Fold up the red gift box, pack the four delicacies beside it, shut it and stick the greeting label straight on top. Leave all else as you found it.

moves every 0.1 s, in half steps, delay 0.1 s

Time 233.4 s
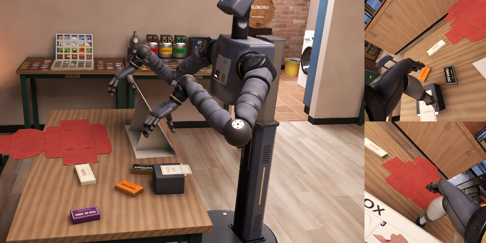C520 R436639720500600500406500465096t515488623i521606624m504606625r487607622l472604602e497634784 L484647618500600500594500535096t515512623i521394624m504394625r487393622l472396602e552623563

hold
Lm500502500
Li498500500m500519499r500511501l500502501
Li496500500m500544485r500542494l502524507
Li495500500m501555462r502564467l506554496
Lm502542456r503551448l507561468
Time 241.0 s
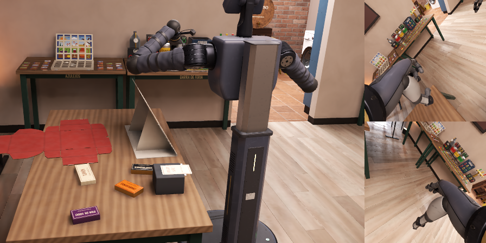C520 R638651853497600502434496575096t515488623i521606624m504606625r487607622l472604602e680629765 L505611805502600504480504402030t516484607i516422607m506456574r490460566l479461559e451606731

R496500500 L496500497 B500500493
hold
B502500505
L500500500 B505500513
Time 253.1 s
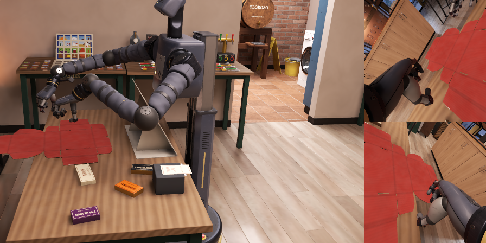C520 R336679739497600493464492407034t516513612i515580610m506544574r490540566l479539560e405618812 L378660651483598488594512468030t516484607i516422607m506456574r490460566l479461559e473631603

R500556496t499498503i500498498m501500500l500501500e499518485 L457614496511536499500
R499546498t500500498m500500501 L457614496514534492500
R499526498m500500501l500500501 L458612498515530485500
R497508499i500501500 L460604497513524482500
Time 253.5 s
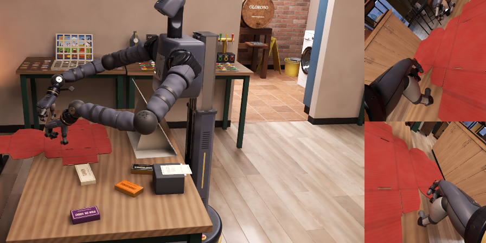C520 R335689738497600493464492407030t516515610i516577608m506544575r490540566l479540559e405622809 L369685651488599501583510446030t516484607i516422607m506456574r490460566l479461559e468635609

R499500498t500501497 L474564498507514487500
L491522500503506496500
hold
hold
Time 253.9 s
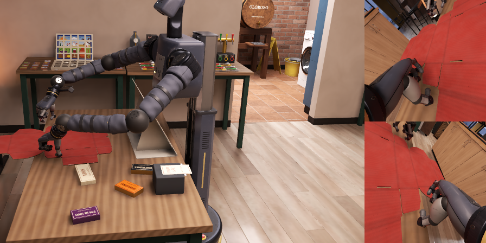C520 R335689738497600493464492407030t516516607i516578608m506544575r490540566l479539560e405622809 L366693651494600505580508441030t516484607i516422607m506456574r490460566l479461559e463636615

hold
L500500500
hold
hold
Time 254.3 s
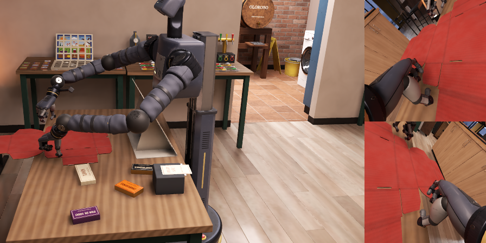C520 R335689738497600493464492407030t516516607i516578608m506544575r490540566l479539560e405622809 L366693651494600505580508441030t516484607i516422607m506456574r490460566l479461559e463636614

hold
R500502500
R500516500
R500530500
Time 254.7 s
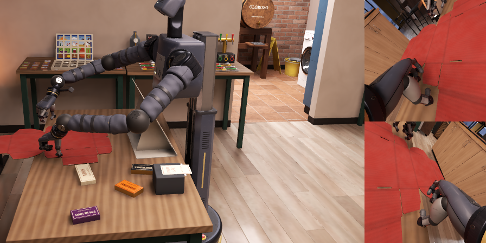C520 R335690738497600493464492407030t516516607i516578608m506544575r490540566l479539560e405622809 L366693651494600505580508441030t516484607i516422607m506456574r490460566l479461559e463636614

R500526500
hold
hold
hold
R501500502 L500502500
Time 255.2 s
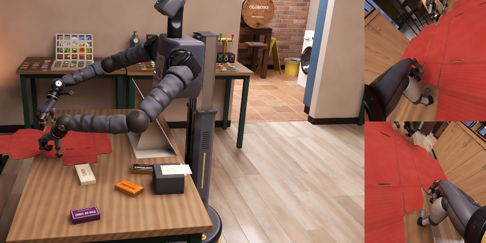C520 R335693738497600493464492407030t516516607i516578608m506544575r490540566l479539560e405624807 L366693651494600505580508441030t516484607i516422607m506456574r490460566l479461559e463636614

R500506500 L500506500
R500510500 L501508502
R501510497 L501510502
R501508497 L500510500
